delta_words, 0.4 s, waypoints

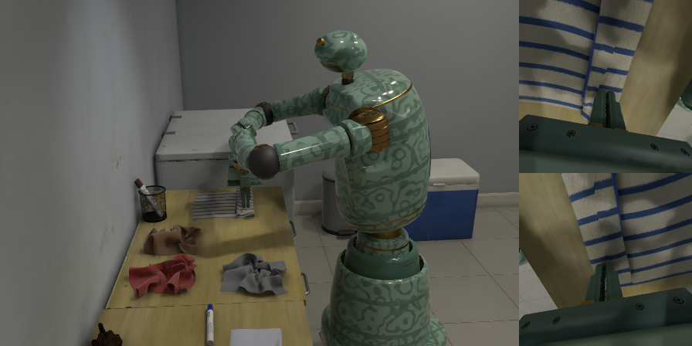R -66 703 1870, 1 100 1, -100 1 -3, 4. L -64 704 1727, 1 100 0, 100 -1 4, 3. Base. Camera 1482, -1 33 94, 100 3 0

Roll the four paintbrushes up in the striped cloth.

R left 76 down 11 near 3 tipaway 0 open 2 L left 77 down 12 near 2 tipaway 0 open 4 B500500500
